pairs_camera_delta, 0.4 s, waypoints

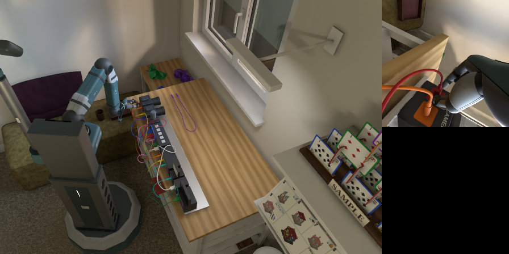R -382 -166 2138, 82 0 58, -44 -64 63, 11, tips 17 30 124, 16 66 125, 6 45 63. Base. Camera 2351, 4 -66 -75

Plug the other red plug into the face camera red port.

position x=-18 y=-22 z=-35 rotation rx=-4.3 ry=-4.9 rz=+5.0 grip=+1 thumb thumb_x=-1 thumb_y=-3 thumb_z=+0 index index_x=+0 index_y=-2 index_z=+0 middle middle_x=+0 middle_y=-2 middle_z=+3 | base forward=+0 left=+0 turn_left=+0.1
